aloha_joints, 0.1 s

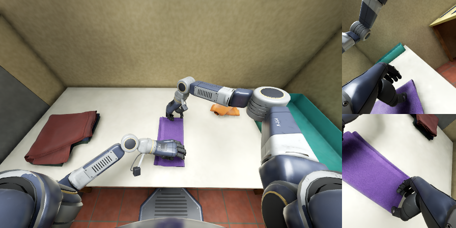R joints 15 82 -99 63 99 -66 -45, 526 -35 51, 0 -34 -94, 0 94 -34, 40, tips 15 19 124, 21 74 125, 4 74 125, -13 75 122, -27 76 109. L joints 74 38 -115 113 83 -50 -58, 287 -28 53, -1 -44 -90, 0 90 -44, 40, tips 15 -19 124, 21 -74 125, 4 -74 125, -13 -74 121, -28 -77 109. Torso joints 566. Base. Head 0 52. Camera 109 0 620, 62 0 -79, 0 -100 0
[1.288, 0.660, -2.010, 1.967, 1.455, -0.874, -1.016, 0.41, 0.015, -0.019, 0.124, 0.021, -0.074, 0.125, 0.004, -0.074, 0.125, -0.013, -0.074, 0.121, -0.028, -0.077, 0.109, 0.261, 1.427, -1.730, 1.103, 1.724, -1.148, -0.777, 0.42, 0.015, 0.019, 0.124, 0.021, 0.074, 0.125, 0.004, 0.074, 0.125, -0.013, 0.075, 0.122, -0.027, 0.076, 0.109, 0.566, 0.000, 0.000, 0.000, 0.001, 0.902]

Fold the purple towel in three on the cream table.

[1.291, 0.647, -2.032, 1.941, 1.453, -0.857, -1.044, 0.41, 0.015, -0.019, 0.124, 0.021, -0.074, 0.125, 0.004, -0.074, 0.125, -0.013, -0.075, 0.121, -0.028, -0.077, 0.109, 0.262, 1.407, -1.735, 1.091, 1.712, -1.138, -0.790, 0.41, 0.015, 0.019, 0.124, 0.020, 0.074, 0.125, 0.004, 0.075, 0.125, -0.012, 0.075, 0.121, -0.027, 0.076, 0.109, 0.565, 0.000, 0.000, 0.000, 0.001, 0.902]
